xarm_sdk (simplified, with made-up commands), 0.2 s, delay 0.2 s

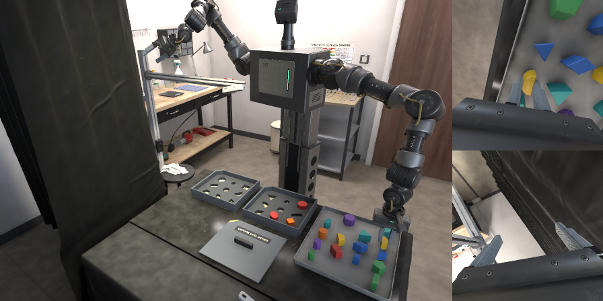R 528 -471 657, 60 -62 -50, 80 44 41, 110. L 247 648 37, 0 -1 -100, 40 -92 1, 21. Base. Camera 1201 874 815, -58 -69 -43, -75 66 -4
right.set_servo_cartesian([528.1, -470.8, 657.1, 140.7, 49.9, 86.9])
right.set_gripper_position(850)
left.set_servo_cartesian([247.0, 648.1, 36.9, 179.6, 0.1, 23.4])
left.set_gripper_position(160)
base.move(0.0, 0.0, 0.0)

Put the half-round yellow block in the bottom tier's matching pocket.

right.set_servo_cartesian([528.2, -471.1, 657.0, 140.7, 49.9, 87.0])
left.set_servo_cartesian([249.7, 640.6, 75.1, 179.7, -0.3, 24.3])
left.set_gripper_position(4)
